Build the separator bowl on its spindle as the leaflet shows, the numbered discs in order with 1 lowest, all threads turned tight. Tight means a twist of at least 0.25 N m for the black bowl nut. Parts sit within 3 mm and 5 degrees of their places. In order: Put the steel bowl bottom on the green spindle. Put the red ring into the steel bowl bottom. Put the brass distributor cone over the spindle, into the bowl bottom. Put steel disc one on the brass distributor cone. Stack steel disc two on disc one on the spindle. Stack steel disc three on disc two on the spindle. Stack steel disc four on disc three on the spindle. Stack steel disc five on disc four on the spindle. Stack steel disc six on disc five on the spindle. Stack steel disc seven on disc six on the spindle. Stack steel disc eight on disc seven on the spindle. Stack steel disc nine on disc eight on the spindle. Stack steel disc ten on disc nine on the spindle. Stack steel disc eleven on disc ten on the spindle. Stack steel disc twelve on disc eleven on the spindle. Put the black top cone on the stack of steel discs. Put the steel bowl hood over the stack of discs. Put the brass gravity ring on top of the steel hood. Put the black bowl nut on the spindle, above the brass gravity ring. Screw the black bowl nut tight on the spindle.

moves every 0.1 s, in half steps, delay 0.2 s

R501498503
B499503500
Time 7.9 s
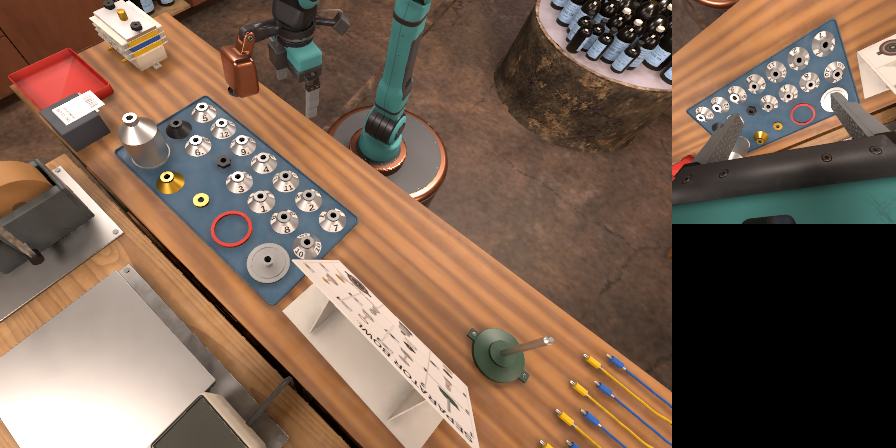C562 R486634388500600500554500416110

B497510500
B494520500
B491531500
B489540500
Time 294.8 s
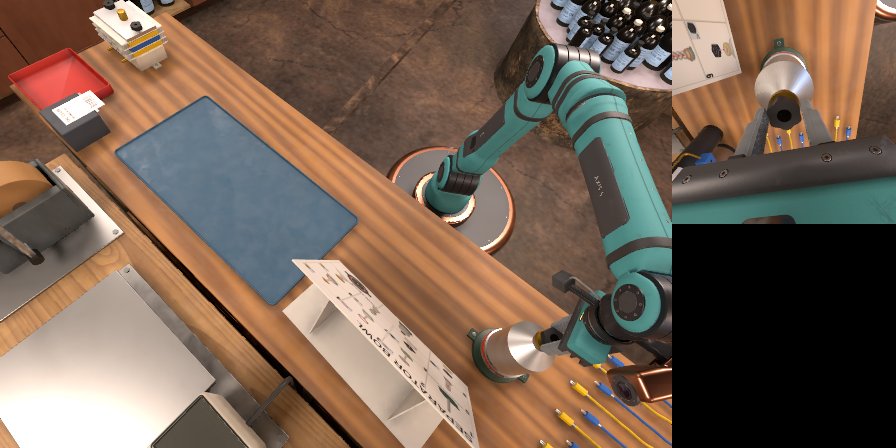C562 R612666278500600500568500573041

R501498498498642499500
R500498498498642500500
R500498498498642500500
R500498498498642500500
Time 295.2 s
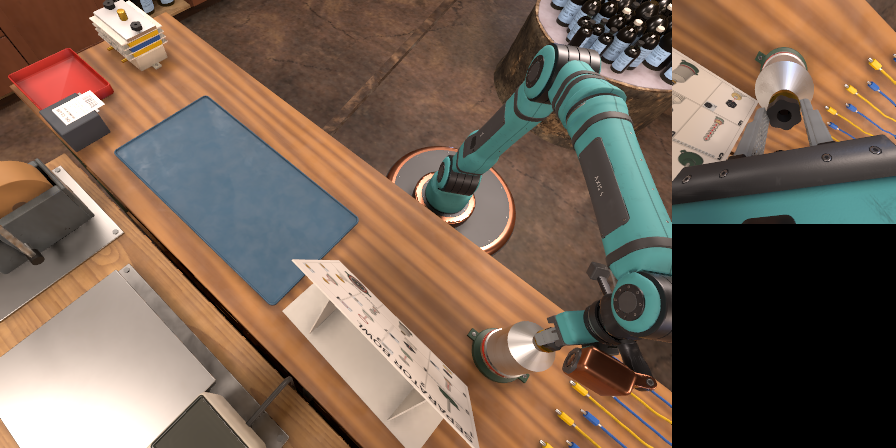C562 R612666278500600500600500498041

R499498498498642501500
R499498498498642501500
R499498499499642501500
R498498499500642500500
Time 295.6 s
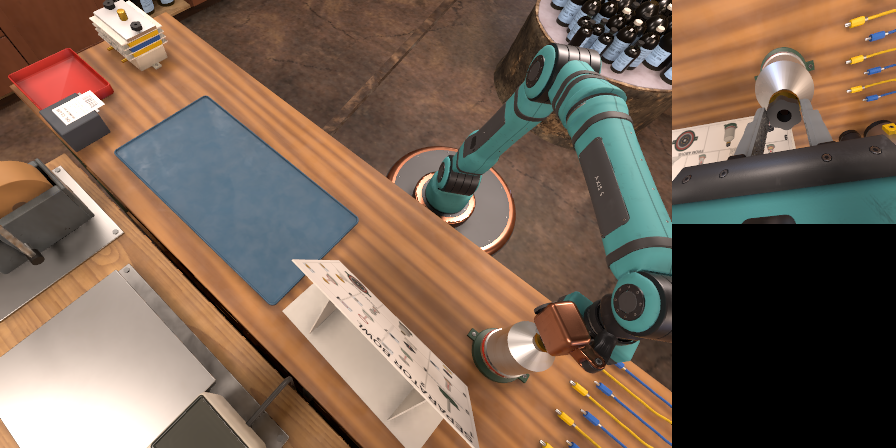C562 R613666278501600500566500425041

R498498499500642500500
R498498500500642500500
R498498500500642500500
R498498501500644500500
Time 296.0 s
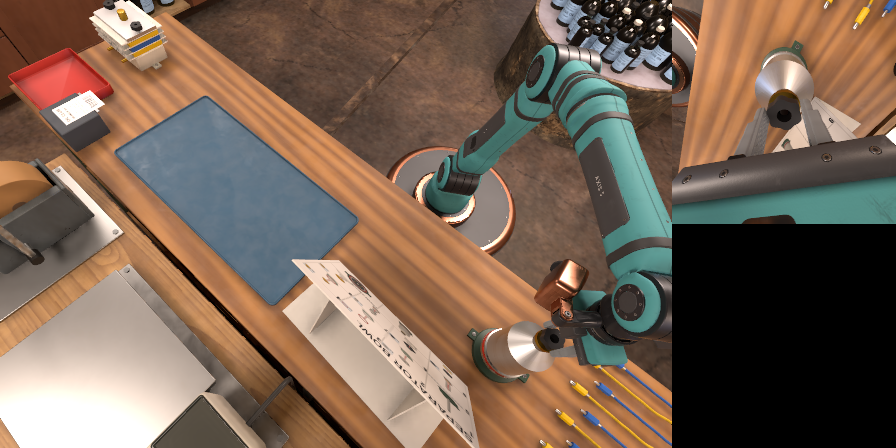C562 R613666277501600500488500401041

R498498501500618500510
R499498501500574500500
hold
hold
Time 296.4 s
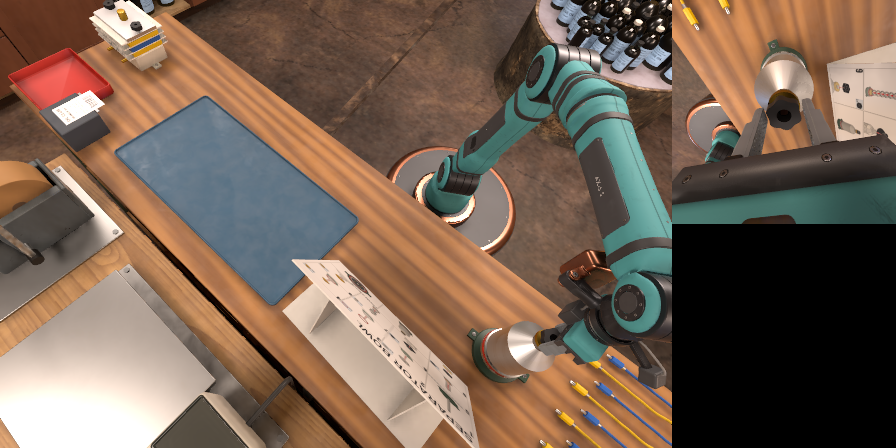C562 R612666277500600500420500441051

R500496504500476500500
R500496504500430500500
R501496503500388500500
R500496503500366500500
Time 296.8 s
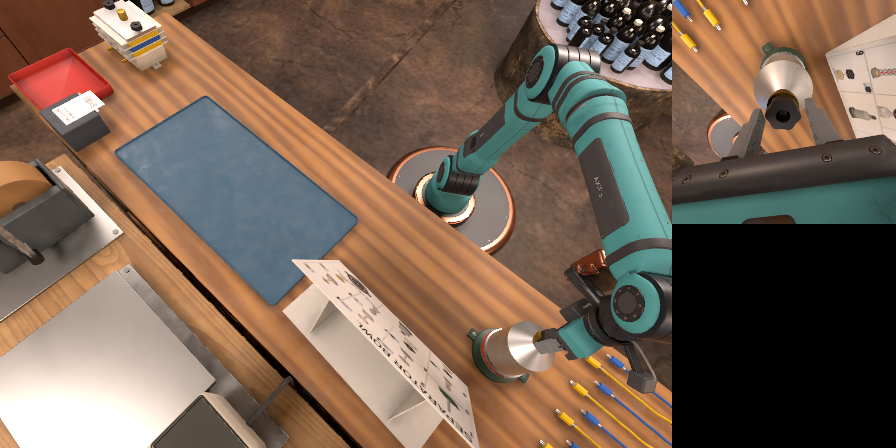C562 R612666277500600500413500450051

R500496503500360500500
R499498503498360501500
R501498504498360501500
R502498504498358502500
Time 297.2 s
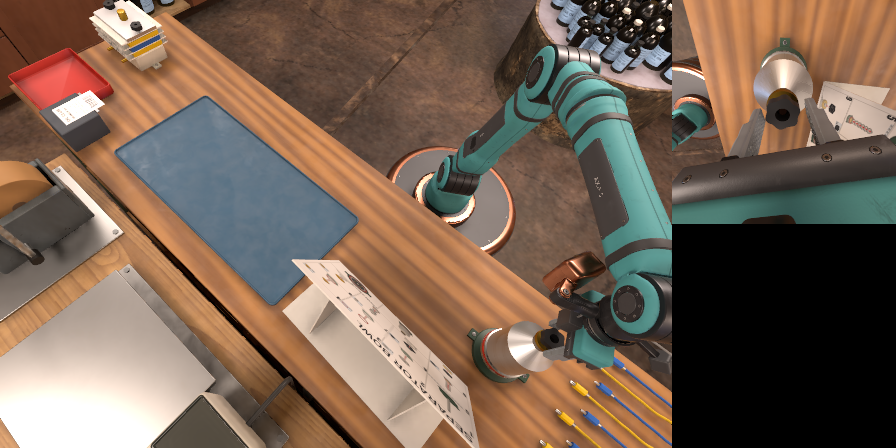C562 R612666277501600500467500406051

R502496502500358502500
R501496503499358502500
R501496503500360500500
R500498503498358499500
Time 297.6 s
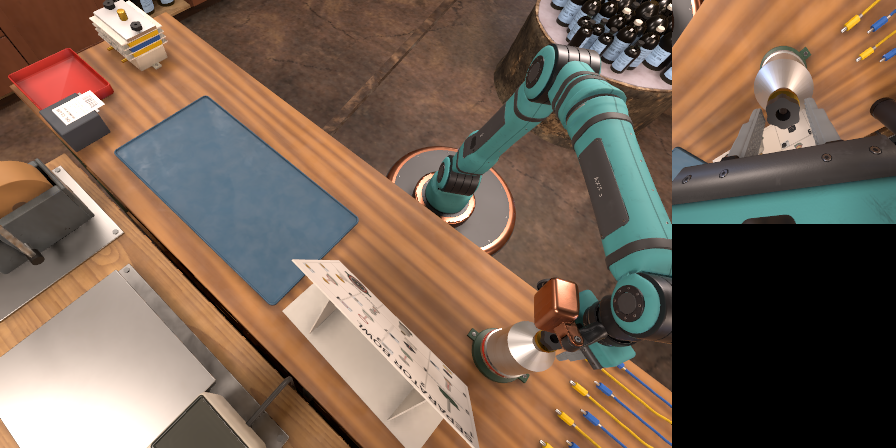C562 R612666277500600500548500412051

R500498503499358498500
R499498503498358501500
R501496504498360500500
R502496504500360500500
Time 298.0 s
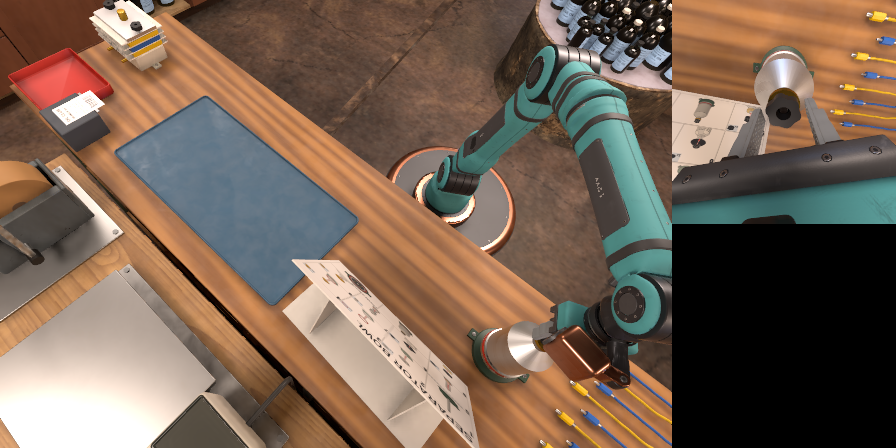C562 R612666277500600500597500477051

R501496504500360500500
R499498502500358500500
R500496503498358499500
R500496503499358499500
